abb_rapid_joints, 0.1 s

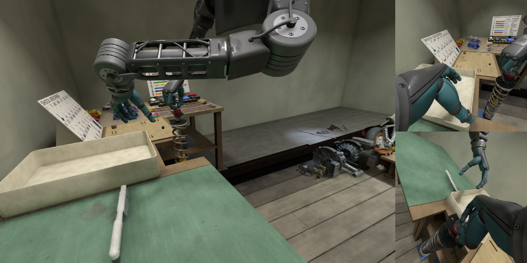R joints 15 36 -66 127 4 -69 41, 324 -17 1003, 0 0 -100, 83 55 0, 2, tips 16 32 107, 19 55 108, 7 43 69, -10 40 61. L joints 28 32 -35 84 84 -75 -29, 480 128 1032, -43 -25 -87, -51 86 0, 91, tips 15 6 124, 21 -99 125, 4 -100 125, -13 -99 121. Torso joints 570. Base. Camera 517 737 1182, -33 -88 -35, -93 37 -7
T_ROB_R: MoveAbsJ [14.7,36.0,-65.7,126.8,4.3,-69.1,41.2], vmax, fine, tool0;
T_ROB_R: g_MoveTo 2.2;
T_ROB_R: Set_thumb [15.7,32.1,107.5];
T_ROB_R: Set_index [19.1,55.1,108.3];
T_ROB_R: Set_middle [6.6,43.4,69.0];
T_ROB_R: Set_ring [-9.8,40.3,60.8];
T_ROB_L: MoveAbsJ [27.7,32.3,-35.0,84.4,84.3,-75.4,-28.9], vmax, fine, tool0;
T_ROB_L: g_MoveTo 90.6;
T_ROB_L: Set_thumb [15.0,6.1,124.1];
T_ROB_L: Set_index [20.9,-99.3,125.1];
T_ROB_L: Set_middle [4.4,-99.8,124.9];
T_ROB_L: Set_ring [-12.7,-99.5,121.5];
Set_torso [570.0];
Set_base [0.0,0.0,0.0];

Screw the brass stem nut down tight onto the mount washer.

T_ROB_R: MoveAbsJ [8.9,29.8,-63.7,126.0,-8.7,-79.8,54.1], vmax, fine, tool0;
T_ROB_R: g_MoveTo 0.0;
T_ROB_R: Set_thumb [19.3,49.4,96.6];
T_ROB_R: Set_index [22.7,36.7,94.8];
T_ROB_R: Set_middle [6.6,43.4,67.1];
T_ROB_R: Set_ring [-9.8,40.3,58.7];
T_ROB_L: MoveAbsJ [27.8,32.3,-35.0,84.4,84.2,-75.4,-28.9], vmax, fine, tool0;
T_ROB_L: Set_thumb [14.9,6.3,124.2];
T_ROB_L: Set_index [20.9,-99.5,125.2];
T_ROB_L: Set_middle [4.5,-100.1,125.1];
T_ROB_L: Set_ring [-12.7,-99.4,121.5];
